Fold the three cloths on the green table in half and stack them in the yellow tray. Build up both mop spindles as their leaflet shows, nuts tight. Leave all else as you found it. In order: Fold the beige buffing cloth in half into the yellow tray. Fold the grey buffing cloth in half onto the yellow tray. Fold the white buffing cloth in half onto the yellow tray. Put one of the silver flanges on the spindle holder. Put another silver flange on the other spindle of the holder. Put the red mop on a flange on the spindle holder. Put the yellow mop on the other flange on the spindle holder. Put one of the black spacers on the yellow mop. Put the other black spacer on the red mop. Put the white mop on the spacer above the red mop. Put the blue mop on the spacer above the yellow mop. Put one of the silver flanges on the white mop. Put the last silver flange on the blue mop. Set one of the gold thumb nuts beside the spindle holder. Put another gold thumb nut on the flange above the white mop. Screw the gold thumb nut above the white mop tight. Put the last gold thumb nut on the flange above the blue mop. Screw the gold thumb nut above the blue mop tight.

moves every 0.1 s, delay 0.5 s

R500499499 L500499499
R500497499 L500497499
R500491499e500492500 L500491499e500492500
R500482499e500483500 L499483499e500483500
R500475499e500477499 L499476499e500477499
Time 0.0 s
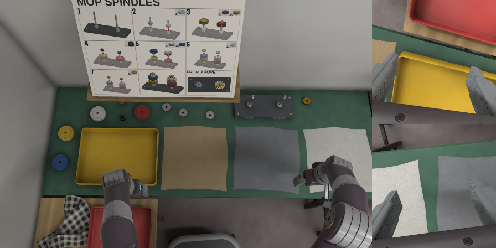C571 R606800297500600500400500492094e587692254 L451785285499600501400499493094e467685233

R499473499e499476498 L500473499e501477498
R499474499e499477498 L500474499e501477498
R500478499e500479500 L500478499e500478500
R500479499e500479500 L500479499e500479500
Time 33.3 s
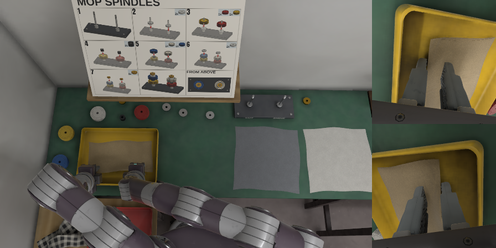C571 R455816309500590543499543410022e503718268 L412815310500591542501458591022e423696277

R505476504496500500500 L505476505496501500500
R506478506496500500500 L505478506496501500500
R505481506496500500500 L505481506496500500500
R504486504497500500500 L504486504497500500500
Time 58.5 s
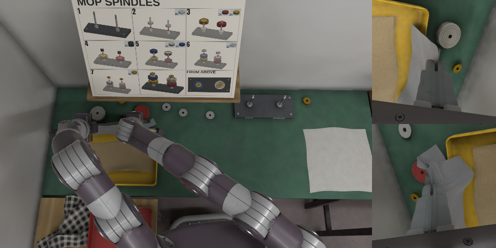C571 R454792348500591542499542409002e508717287 L412792348500591542501458591002e438686288

R501506488 L502507488
R501506487 L501506487
R501507487 L501506487
R502507487 L501507487
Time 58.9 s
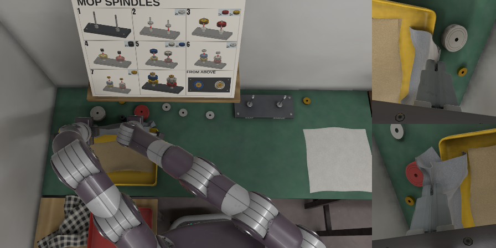C571 R454797346500591542500542409002e508718286 L412796347500591542501458591002e437688288

R502506488 L502507488
R501506487 L502506488
R501506487 L501506488
R502506487 L501506487
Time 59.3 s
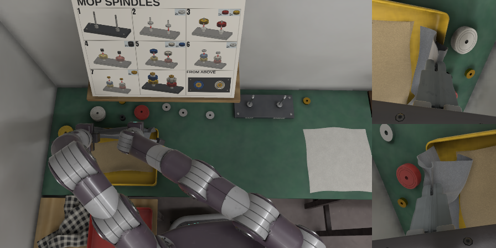C571 R454800341500591542499542409002e507717284 L412799342500591542501458591002e435688288

R501507488 L501506487
R501506488 L502506487
R501507487 L502506487
R501506487 L502506487
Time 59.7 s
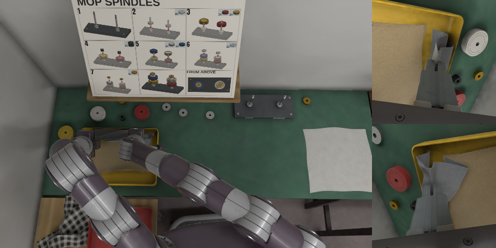C571 R454804336500591542499542409002e506716281 L412803337500591542501458591002e433690286

R501505487 L501506487
R501505487 L501506487
R501506487 L501506487
R502506487 L501506487
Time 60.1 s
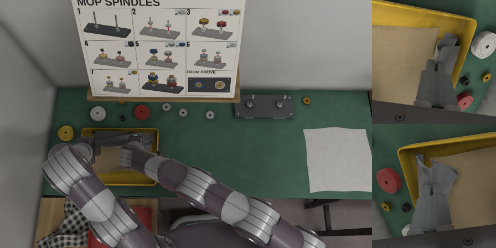C571 R454806331500591542499542409002e506716279 L412806332500591542501458591002e432690285

R502506487 L501505487
R501506487 L502505487
R501505487 L502506487
R501506487 L501506487
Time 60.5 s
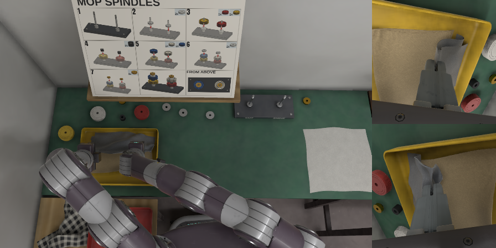C571 R454809326500591542499542409002e505716276 L412809327500591542501458591002e430692284

R501506487 L501506487
R501506487 L501506487
R501505487 L502505488
R501505488 L502504489
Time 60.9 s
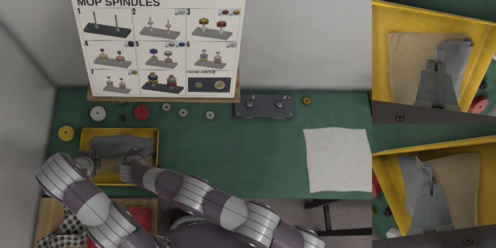C571 R455812321500591542499542409002e504717274 L412811322500591542501458591002e427693282

R501504490 L501504490
R501503493 L501503492
R501502496 L501502495
hold
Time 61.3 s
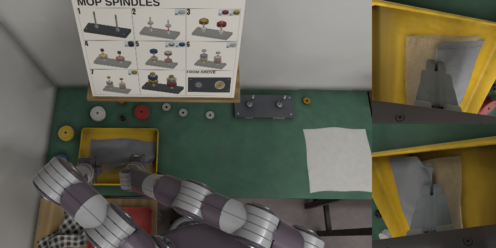C571 R455815315500591542499542409002e503718271 L412815316500591542501458591002e425696280

Le492499503
hold
hold
R501499499500500500520 L501499499501500500520
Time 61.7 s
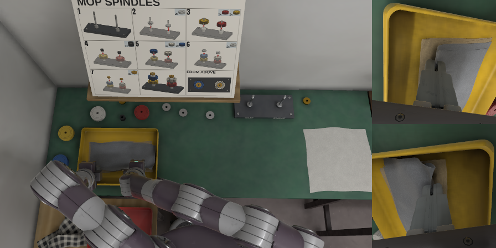C571 R455817312500591542499542409002e503718269 L412817313500591542501458591002e423697279

hold
hold
hold
hold
hold
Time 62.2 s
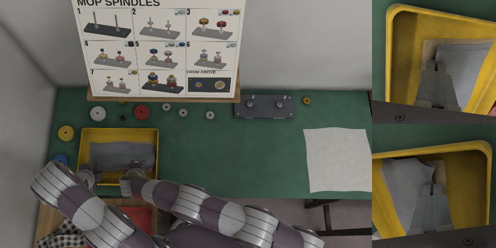C571 R455818312500591542499542409002e503718269 L412817313500591542501458591003e423697279

R501498498 L501498498
R501497497 L501497497
R501496495 L501495495
R501494493 L501494493
R501492491 L502492492
R501490491 L502490491
R502488491 L501488492
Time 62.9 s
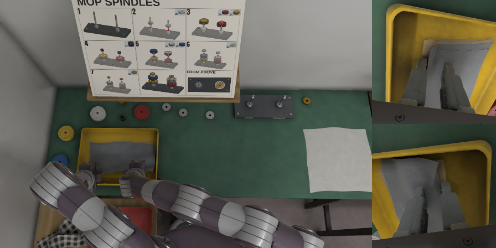C571 R455818312500591542499542409022e503718269 L412817312500591542501458591022e423697278

R501485493 L501486493
R502483496499500500500 L502483495499500500500
R503480499498500500500 L503481498498500500500
R505478502497500500500 L504478502497501500500
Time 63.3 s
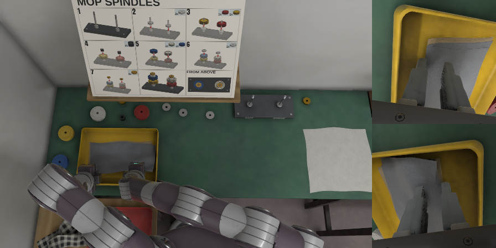C571 R455815309500591542499542409022e503715267 L412814310500591543501457591022e423694276

R505478504496500500500 L505478504496501500500
R505479506496500500500 L505479506496500500500
R505482506496500500500 L505483506496500500500
R505487504 L504488504497500500500
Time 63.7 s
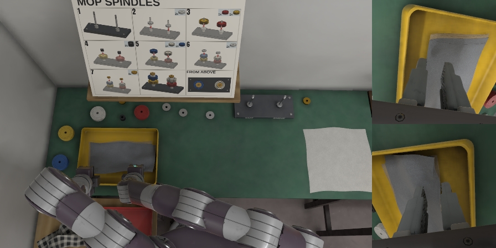C571 R455810307500591541499541409022e504711266 L412809307500591542501458591022e425689273

R503491503498500500500 L503492502498500500500
hold
L502498500
hold
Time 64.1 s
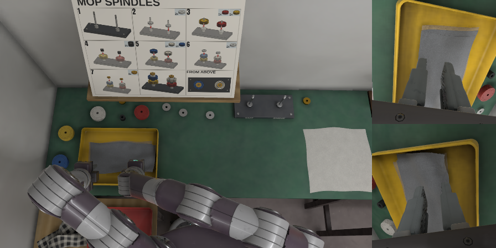C571 R456801308500593537500537407022e507704268 L413801309500593537501463593022e430681273

R501499499
L501499499 B500499500
B500493500
B499480500
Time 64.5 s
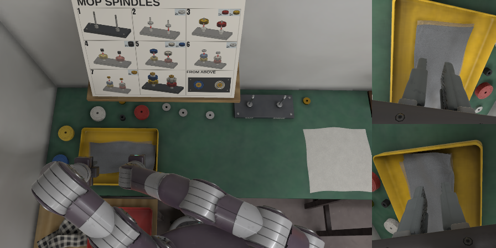C571 R457798310500594534500534406022e508701269 L414797311500594534501466594022e433678274

B499465500
B499453500
B499444500
B498438500
B498437501
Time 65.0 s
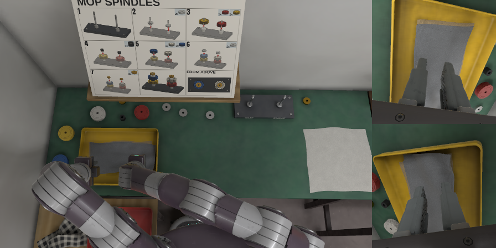C571 R458798310500594534500534406022e509701269 L415797311500594534501466594022e434678274

B498439501
B498445500
B499455500
B499468500
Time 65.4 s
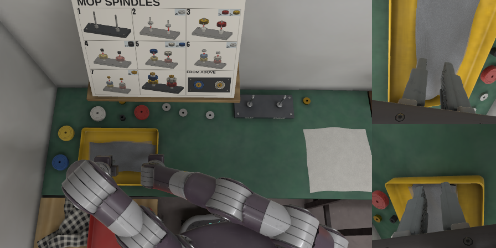C571 R476798311500594534500534406022e528700270 L434797312500594534501466594022e453678275

B500482500
hold
hold
hold
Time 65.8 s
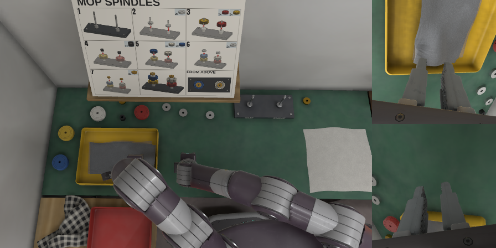C571 R504798312499594534500534406022e557701271 L461797313500594534501466594022e482678276

hold
hold
R508499500 L508498499
R512500501499500500503 L512500500499500500503
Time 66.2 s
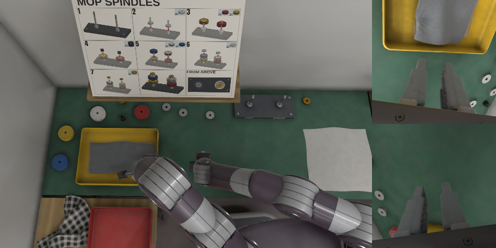C571 R511798312499594534500534406022e562701272 L468797313500594534501466594022e486678276

R521500503 L521501501498500500500
R530500505498500500500 L531501502498500500500
R539500506497500500500 L541501502498500500500
R545501507497500500504 L547502502497500500504
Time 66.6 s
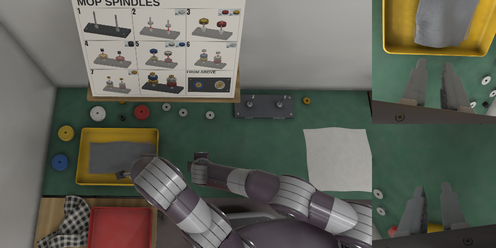C571 R510798312500594534500534406022e561701272 L467797313500594534501466594022e486678276

R548501507497500500500 L548502502496500500500
R548501507497500500500 L548502502497500500500
R547501508496500500500 L548503502497500500500
R547501508496500499505 L548503502497500500505
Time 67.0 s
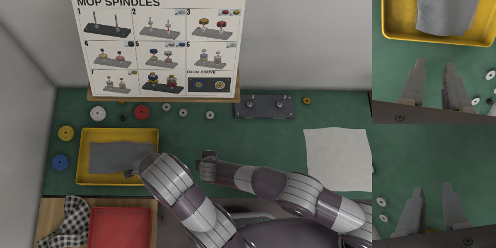C571 R520798314500595531500531405025e568695274 L477798314500595532501468595025e494677280

R547501507497500499500 L549503502497500500500
R547501507497501499500 L549503503497500500500
R548502507497501499500 L549502503497500500500
R547502508497500500504 L548502503497500499504
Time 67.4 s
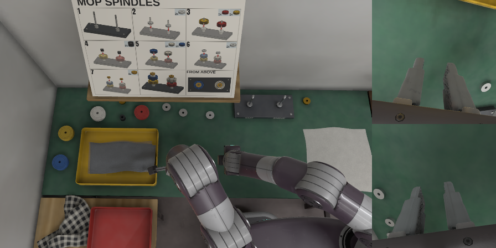C571 R537799317499596528500528404029e575690277 L495799315500596528501472596029e504676283

R547501508497500500500 L549503503497500499500
R547501508497500499503 L549503503497500499503
R547501508497500499500 L549503503497500500500
R547501508497500499500 L548503503497500500500
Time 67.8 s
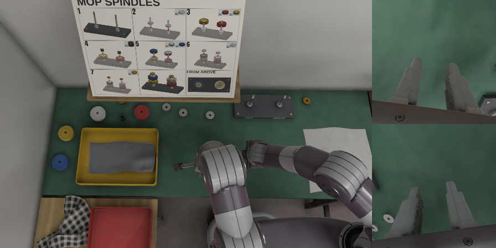C571 R556800321499597523500523403034e585685282 L515800317499597524501476597034e520678283

R547501508497500499500 L549503503497500499500
R546501508497500500504 L549503504497500499504
R546501508497500500500 L548503504497500499500
R547501508497500499503 L548503504497500499503
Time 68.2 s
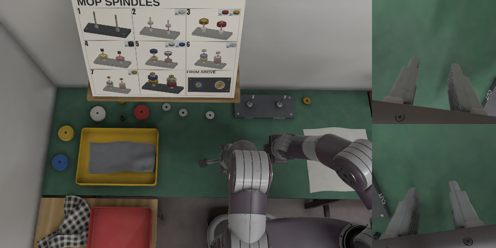C571 R576801325499598518500518402041e595682288 L535801318499598519501481598041e534680282

R547501509497500499500 L548502504497500499500
R546501509497501499500 L548502504497500499500
R547501509496501499500 L549502505497500499500
R547501508496500499504 L548502505497500499504
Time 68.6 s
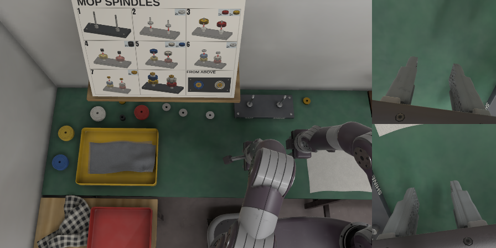C571 R596802328499599514500514401045e606680295 L556803319499599514501486599045e547683283

R546501508497500499500 L547502505497499499500
R546501509497500499503 L548502505497499499500
R545501508497500499500 L547503505497500500500
R543501508497500499500 L546504505497500499504
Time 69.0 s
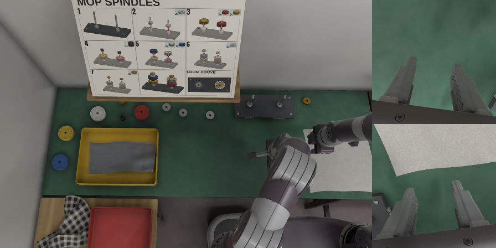C571 R618802333499600509500509400048e623681301 L579804321499600509501491600048e561688285

R537503508 L541506504498500499500
R530504507498500499500 L536509503499500499500
R521506505 L529512503
R514507504 L524515502
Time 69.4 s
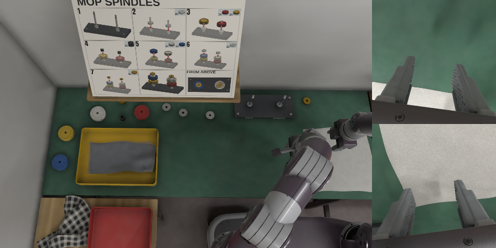C571 R635803336499600504500504400055e632683303 L596805322499600504500496600052e569693286

R508507502 L518517501
R505507502 L513517501
R503506501 L507515501
R501505500 L504512500
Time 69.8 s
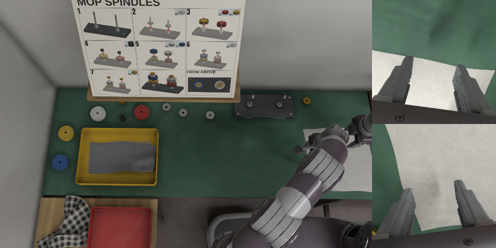C571 R651805339499600500500500400055e642687304 L614808323499600500501500600056e579703287

L501508500
R499501499 L499505499500500500500
hold
hold
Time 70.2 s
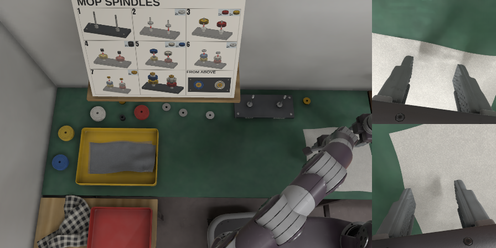C571 R656808340500600500500500400055e645691306 L623815323499600500501500600056e584713287

hold
hold
hold
R498499499 L498499499
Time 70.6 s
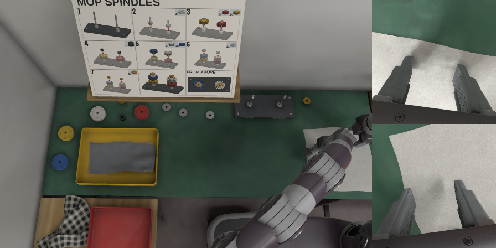C571 R656810341500600500500500400055e646692307 L624819324499600500501500600056e585716288

R497499499 L497499499
hold
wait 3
L500501499
L500503498
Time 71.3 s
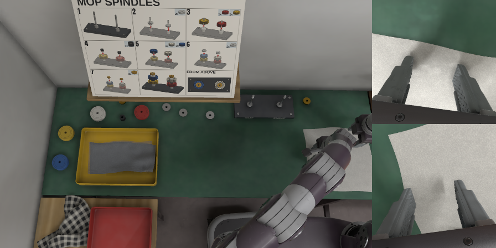C571 R656810341500600500500500400055e645692307 L623819324499600500501500600056e585716288

L500504498
L500503498
L500501498
hold
hold
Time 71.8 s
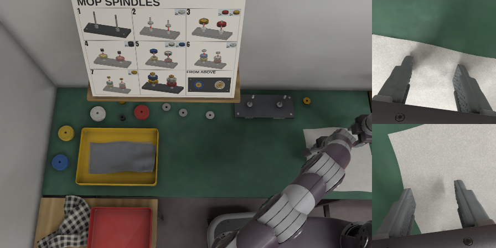C571 R656810341500600500500500400055e645692307 L624820324499600500501500600056e585717288

hold
hold
L499500499
L499501499
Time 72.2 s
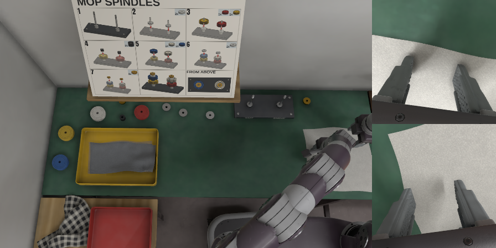C571 R656810341500600500500500400055e645692307 L624821323499600500501500600056e586718288

L499502499
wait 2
L498501499
L497501499
L494501499
L491501498
L488501498
L486501498
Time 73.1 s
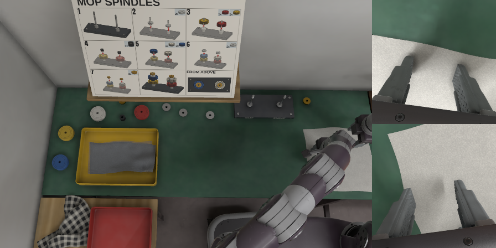C571 R656810341500600500500500400055e645692307 L624821323500600501501499600056e586718288

L485501499
L484501498
L484501498
L484501498
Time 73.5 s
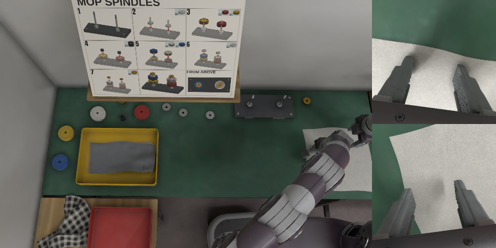C571 R656810341500600500500500400055e645692307 L622821323500600501501499600056e584716288

L486501499
L488501498
L490501498
L492502498
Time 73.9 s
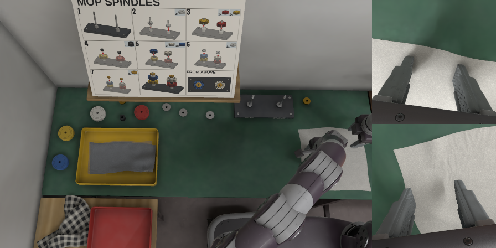C571 R656810341500600500500500400055e645692307 L617821323500600501501499600056e583714289

hold
hold
R499499497
R499501493
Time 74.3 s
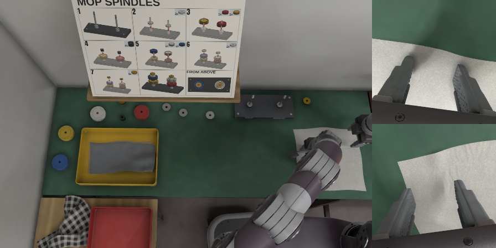C571 R656810341500600500500500400055e645692307 L612821323500600501501499600056e580712289

R499503488
R499505484
R499506479
R499507476
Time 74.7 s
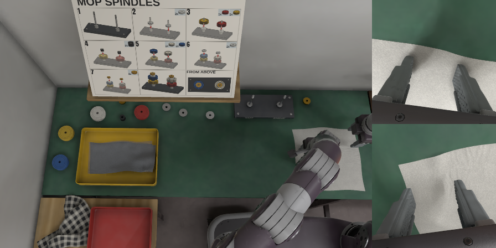C571 R656810341500600500500500400055e645692307 L612821323500600501501499600056e580712289

R499508476
R499509478
R499509482
R499509487
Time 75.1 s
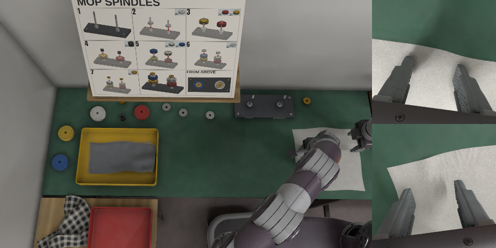C571 R656813334500600500500500400055e646692306 L612821323500600501501499600056e580712289

R499509491
R499507495
R499505497
R499503498500500501500
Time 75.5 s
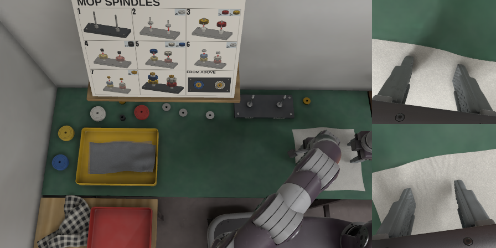C571 R656817325500600500500500400055e648693304 L612821323500600501501499600056e580712289

hold
R499499499
hold
hold
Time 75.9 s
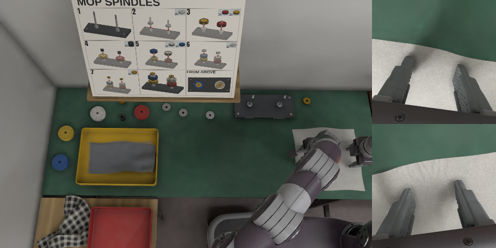C571 R656820323500600500500500400055e649695305 L612821323500600501501499600056e580712289

hold
R499500499
R499501499
R499501499
R499501500
R499501500
R499501499
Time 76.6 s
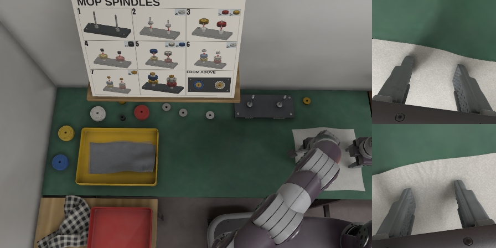C571 R656821323499600500500500400055e650696305 L612821323500600501501499600056e580712289

R499501499
R499502499500500499496 L497502498499499500493
R499502499
R499502499500500500495
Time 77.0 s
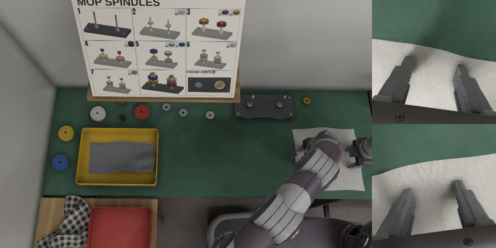C571 R656822323499600500500500400055e650697306 L612821323500600501501499600056e580712289

R499501499500500501490 L497502498500500501504
hold
R499501499500500500509
hold
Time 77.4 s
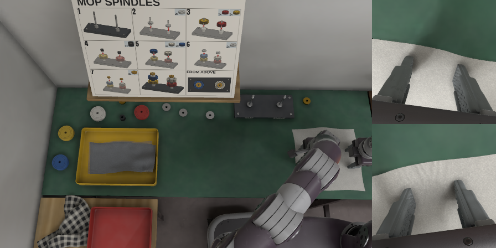C571 R656822323500600500500500400055e650697306 L612821323500600501501499600056e580712289

hold
R499501498500500500494 L497502498499500500495
hold
hold
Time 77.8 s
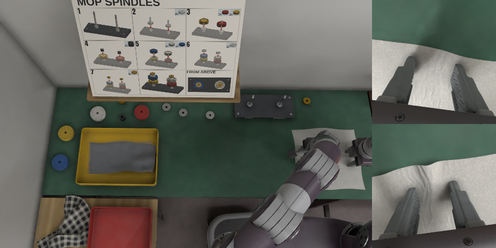C571 R656822323499600500500500400043e650697306 L612821323500600501500499600050e580712289

hold
R499502499500500500495 L498502498500500501495
hold
R499501499500500500494 L498502498499499500494
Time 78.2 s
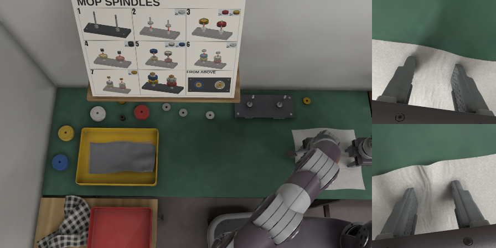C571 R656822323500600500500500400046e650697306 L612821323500600501500499600046e580712290

hold
R499501499500500500495 L498502499499500500495
hold
R500501499500500500494 L498502498500500501495
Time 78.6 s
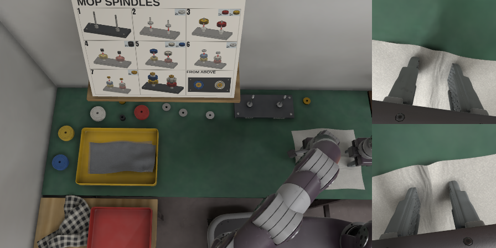C571 R656822323500600500500500400042e650697306 L612821323500600501501499600041e580712289

hold
R499502499500501500495 L498502498499500500494
hold
R499501499500500500494 L498502498500500500495
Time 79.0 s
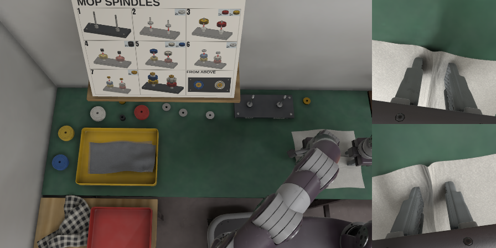C571 R656822323500600500500500400032e650697306 L612821324500600500500500600032e580712290

hold
R499501499500500501495 L498502498499500500494
hold
R499502499500500500496 L499502499500500500496
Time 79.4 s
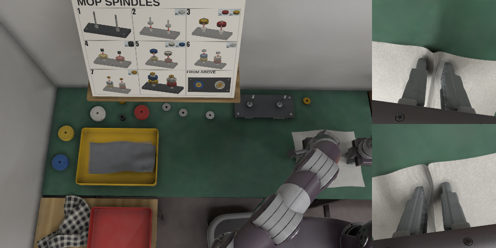C571 R656822323500600500500500400023e650697306 L612821323500600500500500600022e580712290

hold
R499501498
hold
hold
